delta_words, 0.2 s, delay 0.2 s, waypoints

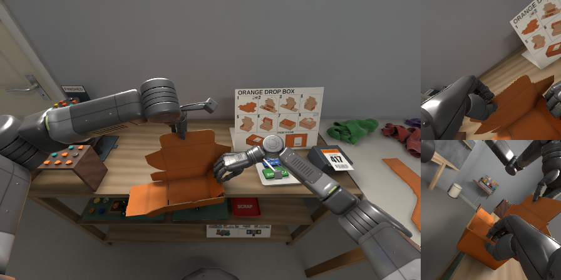R 43 533 344, -44 89 -8, -88 -45 -17, 5, tips 16 40 122, 21 59 125, 3 60 125, -13 59 121, -27 56 109. L -92 358 402, -1 100 4, 6 4 -100, 0, tips 16 -38 124, 21 -50 125, 4 -49 124, -12 -47 121, -28 -87 110. Base. Head 0 42. Camera 1407, 0 69 73, 100 0 0

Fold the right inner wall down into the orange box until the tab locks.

R right 1 up 6 tipnear 1 cw 1 tipleft 3 close 5t504528486i498481493m501488496r501496499l499498500 L away 2 tipaway 0t503473487i498518491m501506496r501505498l501499500 B500500500 E501500
